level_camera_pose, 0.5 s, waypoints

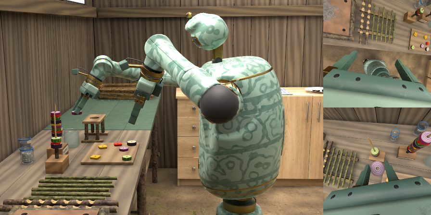R -353 342 1697, -52 83 -19, -34 0 94, 40. L -78 260 1256, -35 90 26, 16 -21 96, 110. Base. Camera 586, 0 19 98, 100 1 0
R412585674448583481466500594040 L481565564465590526516479596110 B500500500

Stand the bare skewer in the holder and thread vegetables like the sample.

R399577667447583481467500594037
